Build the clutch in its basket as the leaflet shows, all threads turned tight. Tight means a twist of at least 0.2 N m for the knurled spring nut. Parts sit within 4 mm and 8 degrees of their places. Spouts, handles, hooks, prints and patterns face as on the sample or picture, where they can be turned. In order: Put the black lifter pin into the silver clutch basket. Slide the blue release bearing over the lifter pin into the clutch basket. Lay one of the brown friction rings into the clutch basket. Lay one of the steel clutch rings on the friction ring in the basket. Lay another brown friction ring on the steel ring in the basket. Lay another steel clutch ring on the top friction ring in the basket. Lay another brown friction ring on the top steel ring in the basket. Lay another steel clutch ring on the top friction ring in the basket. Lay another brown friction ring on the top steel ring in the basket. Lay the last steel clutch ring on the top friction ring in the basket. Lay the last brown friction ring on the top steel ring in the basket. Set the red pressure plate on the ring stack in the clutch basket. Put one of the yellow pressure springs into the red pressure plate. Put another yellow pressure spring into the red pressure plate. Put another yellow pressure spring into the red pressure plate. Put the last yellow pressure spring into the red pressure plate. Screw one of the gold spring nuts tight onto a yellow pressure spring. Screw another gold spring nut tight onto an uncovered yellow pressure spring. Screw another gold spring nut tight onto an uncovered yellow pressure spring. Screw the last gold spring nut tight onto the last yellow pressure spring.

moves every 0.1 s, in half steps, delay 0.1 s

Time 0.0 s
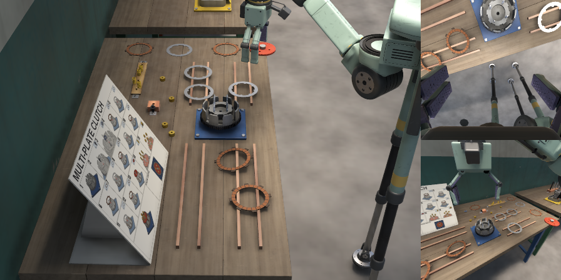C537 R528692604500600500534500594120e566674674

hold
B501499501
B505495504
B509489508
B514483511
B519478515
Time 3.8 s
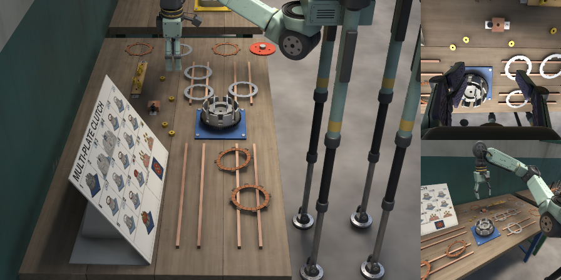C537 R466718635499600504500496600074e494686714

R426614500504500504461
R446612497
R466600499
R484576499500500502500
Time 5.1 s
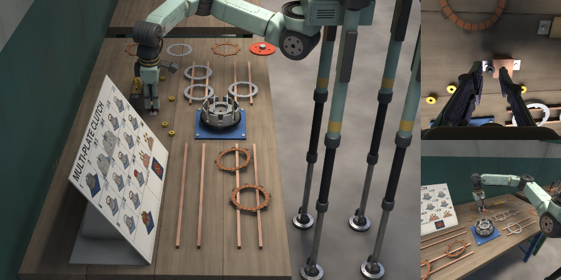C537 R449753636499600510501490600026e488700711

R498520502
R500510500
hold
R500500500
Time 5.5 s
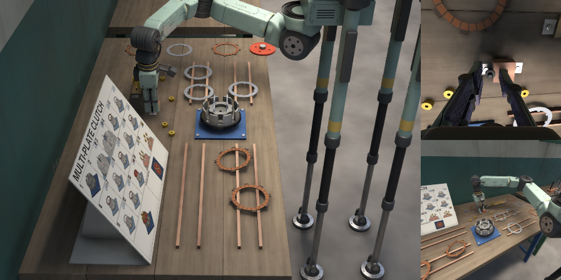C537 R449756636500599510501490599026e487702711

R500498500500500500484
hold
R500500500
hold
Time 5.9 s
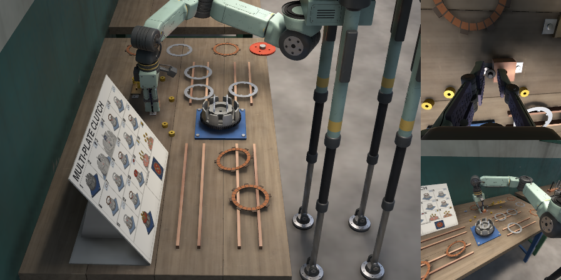C537 R449756636500599510501490599017e487702711

hold
hold
R500500500500500500494
R500500500500500500504
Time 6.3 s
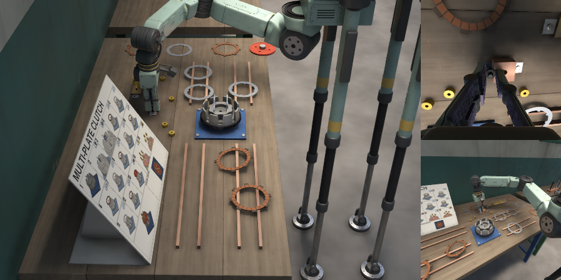C537 R449756636500599510501490599014e487702711

hold
hold
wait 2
R500486500
R502470500
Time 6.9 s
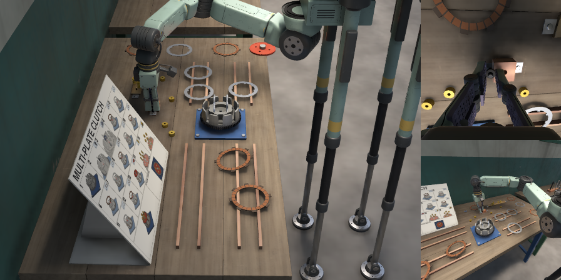C537 R449756636500599510501490599014e487702711

R516446495500494500500
R539430487498484500500
R570426478496470500500
R597430468494460499500
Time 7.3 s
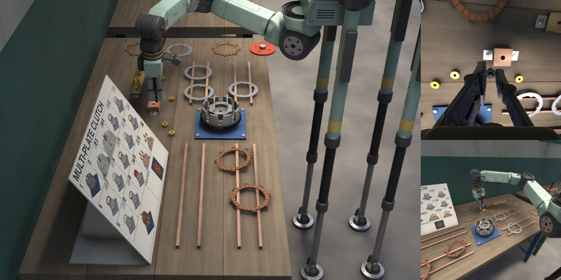C537 R455744634499600509493491599014e488697711

R612444463494456497500
R618452462494452496500
R620460462494450496500
R622468460494450496500
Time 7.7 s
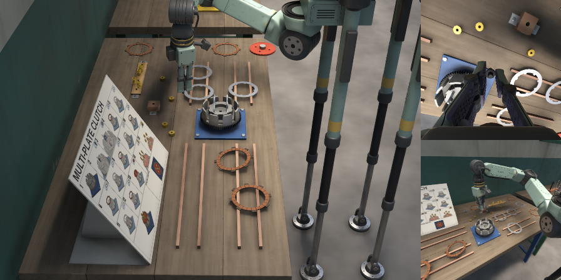C537 R478732627497600504461495592014e491692712

R614478461494454496500
R599488468497460494500
R570500478497472494500
R541508485498484496500
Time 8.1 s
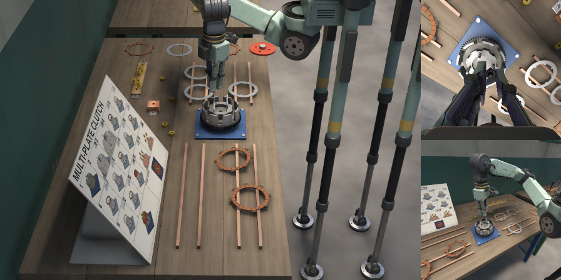C537 R500728620499600501435499576014e489690707

R519510492
hold
hold
hold
R500508500500498500500
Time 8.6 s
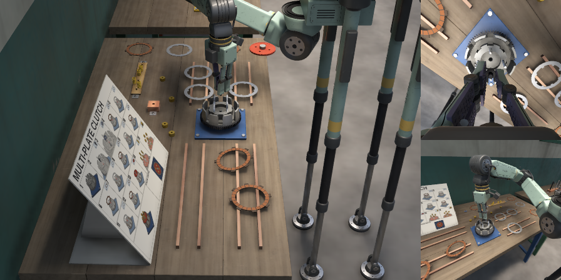C537 R504729619500600500432500573014e488691705

R500518502
R500532502
R500538500
R500544500
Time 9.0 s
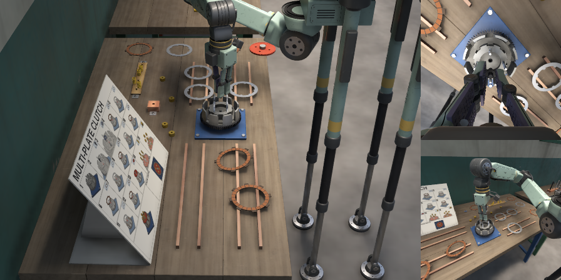C537 R504733619500600500431500572014e487693705

R500546500
R500542500
R500532500
R500520500
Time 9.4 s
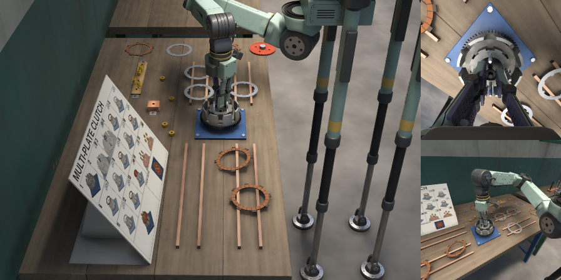C537 R504743619500600500431500572014e486698706

R500508500500500500510
R502502498500500500505
hold
hold
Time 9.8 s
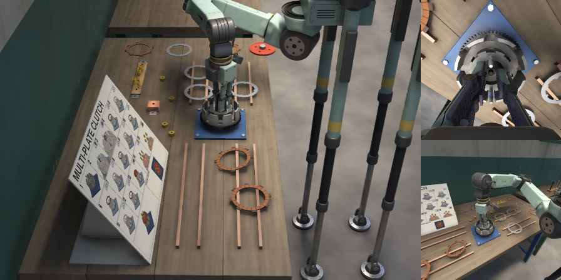C537 R504745619500600500431500572019e486699706

hold
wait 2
R500486500e504486502
R500470500
R498452500
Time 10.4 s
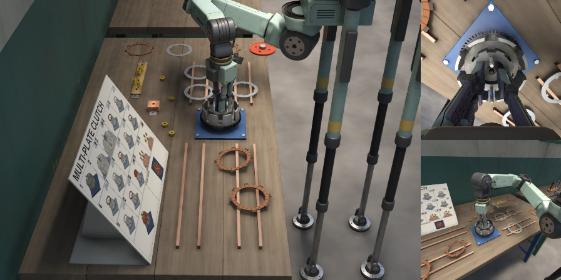C537 R504744619500600501431500572019e486698706

R492442497500502500500
R467454489500510500500
R436474478500518500500
R404492470500526500500
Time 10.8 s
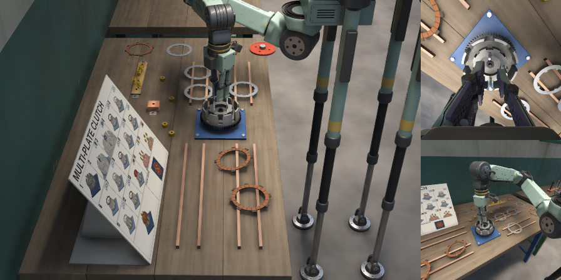C537 R501734618500600500433500574019e487693705

R384500466500532500517
R374506467500536502500
R372512471500536502500
R370516475500538502500
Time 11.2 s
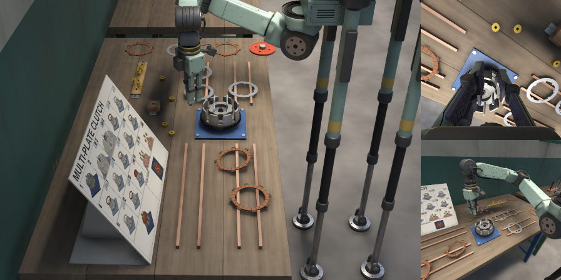C537 R479733611501600500451500587025e485693699

R367520477500538502500
R369526481500538504500
R371534485498538504500
R374544491498536504500
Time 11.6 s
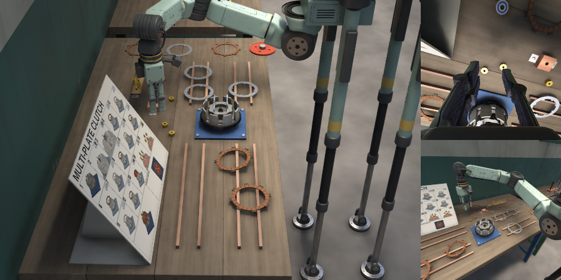C537 R452737606501600501475500597036e483695688

R386554496500532502500
R416566499500524502500
R450572498500516504500
R480560498
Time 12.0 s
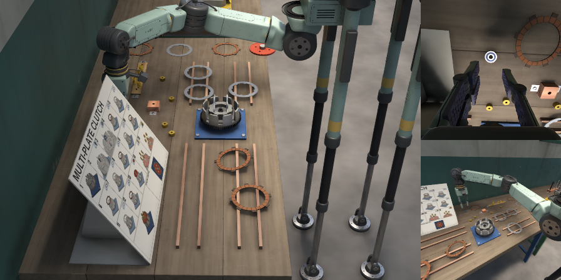C537 R429747605502600500498500600036e480701677

R494544499
R500522500
hold
hold
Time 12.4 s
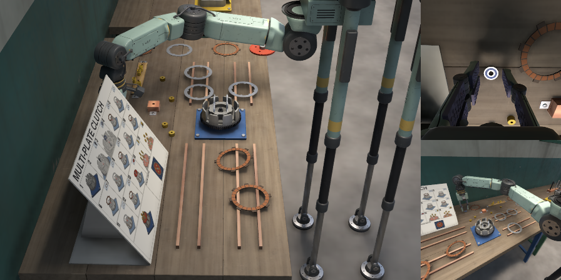C537 R427757605500600500501500600036e480705678

R500506500
R500512500
R500518502
R498516502
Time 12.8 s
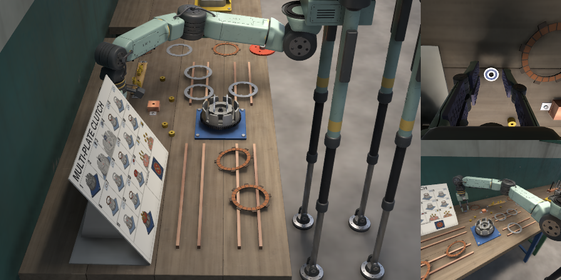C537 R427758605500600500501500600036e480706678

R498512500
R500506500
hold
R500500500
